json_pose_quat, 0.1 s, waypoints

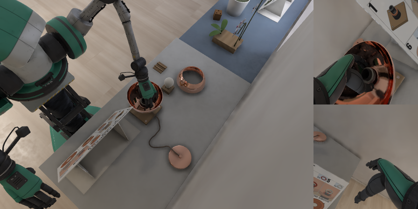R 500 -264 375, 0 1 -100, 100 0 0, 96, tips 15 -12 123, 21 106 124, 4 106 125, -13 107 122, -28 104 102. L 460 291 108, 0 -1 -100, -93 37 -1, 59, tips 15 -10 124, 24 -83 125, 6 -83 126, -10 -40 66, -22 -39 59. Base. Camera 790 -115 1100, -24 39 -89, 78 63 6
{"right": {"position": [0.500, -0.264, 0.375], "rotation": [0.000, -0.707, -0.707, -0.004], "gripper": 0.096, "thumb": [0.015, -0.012, 0.123], "index": [0.021, 0.106, 0.124], "middle": [0.004, 0.106, 0.125], "ring": [-0.013, 0.107, 0.122], "little": [-0.028, 0.104, 0.102]}, "left": {"position": [0.460, 0.291, 0.108], "rotation": [0.002, 0.560, -0.829, 0.005], "gripper": 0.059, "thumb": [0.015, -0.010, 0.124], "index": [0.024, -0.083, 0.125], "middle": [0.006, -0.083, 0.126], "ring": [-0.010, -0.040, 0.066], "little": [-0.022, -0.039, 0.059]}, "base": [0.000, 0.000, 0.000]}

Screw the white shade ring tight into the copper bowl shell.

{"right": {"rotation": [0.000, -0.707, -0.707, 0.000]}, "left": {"rotation": [0.001, 0.645, -0.764, -0.001], "thumb": [0.015, -0.009, 0.124], "index": [0.024, -0.084, 0.125], "middle": [0.007, -0.083, 0.126], "little": [-0.021, -0.039, 0.059]}, "base": [0.000, -0.001, 0.000]}
